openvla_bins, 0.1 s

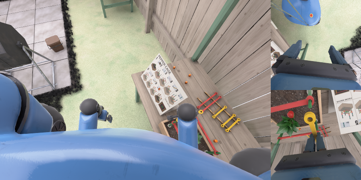R 310 150 684, 44 26 86, -33 -84 43, 11. L -198 173 716, 0 44 90, -98 -17 9, 94. Base. Camera 1673, 0 -44 -90

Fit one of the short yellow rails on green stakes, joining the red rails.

128 131 135 128 128 128 0 128 128 128 128 128 128 255 128 128 128
